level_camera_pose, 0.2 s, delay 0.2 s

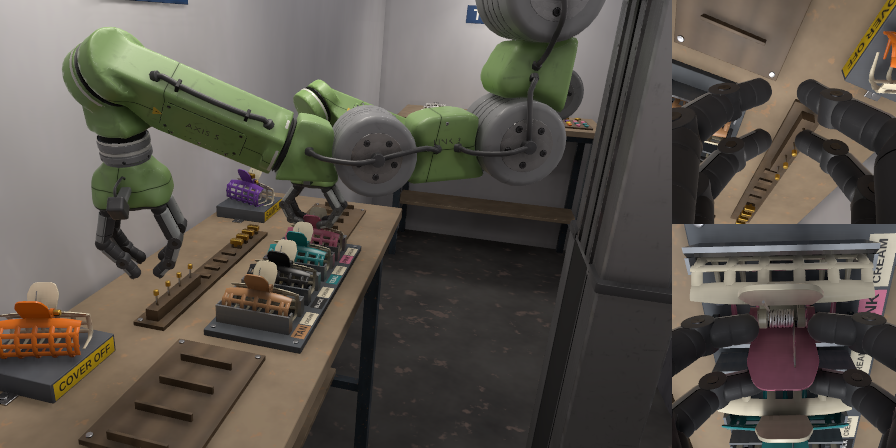R -31 407 1074, 0 100 0, 97 0 -26, 26, tips 18 -21 131, 18 21 131, -18 20 130, -18 -20 130. L -237 312 666, 4 98 17, -99 6 -10, 15, tips 19 15 146, 18 -16 147, -18 -16 147, -18 16 147. Base. Camera 1333, 2 35 94, 100 -4 0
R492602518500600500597500474026t500500500i500500500m500500500r500500500 L441578417504598517401506490015t500500500i500500500m500500500r500500500 B500500500

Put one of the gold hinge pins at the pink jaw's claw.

R492592517r500501500 L442579429498600497400499503015t500501500
